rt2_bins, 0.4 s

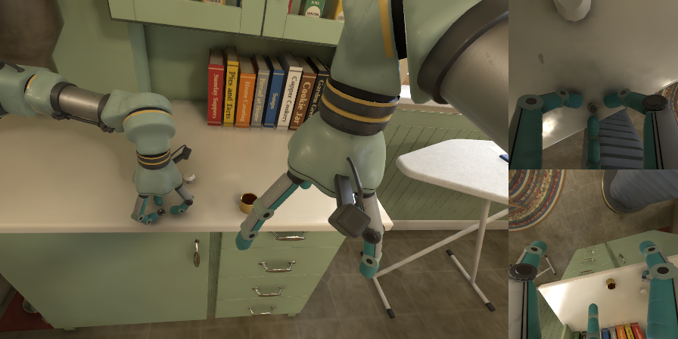R 523 -118 229, 0 0 -100, 0 100 0, 142, tips 0 -82 147, 71 41 147, -71 41 147. L 512 191 2, 0 0 -100, 65 -76 0, 33, tips 0 25 133, 22 -12 133, -21 -12 133. Camera 303 -169 478, 65 42 -64, 62 -77 13

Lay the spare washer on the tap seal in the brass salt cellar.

0 128 128 128 128 128 128 0 128 128 128 128 128 128 128 128 128 128 128 127 128 128 128 212 128 123 128 125 130 128 131 129 128
